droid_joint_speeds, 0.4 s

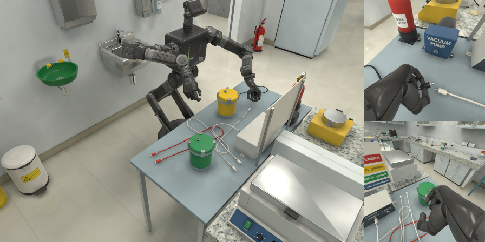R joints 2 114 7 122 -110 58 -67, 467 -400 300, 43 30 -85, 57 -82 0, 14, tips 17 26 106, 17 68 108, 6 43 74, -10 40 66, -21 39 59. L joints 61 38 -71 104 38 -77 119, 530 111 42, 13 -52 -84, -70 -65 29, 2, tips 18 -34 106, 19 -58 108, 7 -45 62, -10 -43 56, -22 -42 51. Torso joints 278. Base. Camera 1192 -1326 1126, -52 56 -64, 73 68 0

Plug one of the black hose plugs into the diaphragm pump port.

[0.00, 0.00, 0.00, 0.00, 0.00, 0.00, 0.00, 0.85, 0.000, 0.000, 0.000, 0.000, 0.000, 0.000, 0.000, 0.000, 0.000, 0.000, 0.000, 0.000, 0.000, 0.000, 0.000, 0.07, -0.32, 0.12, -0.46, 0.02, -0.36, 0.39, 1.00, 0.000, 0.000, 0.000, 0.000, 0.000, 0.000, 0.000, 0.000, 0.000, 0.000, 0.000, 0.000, 0.000, 0.000, 0.000, 0.000, 0.000, 0.000, 0.000]
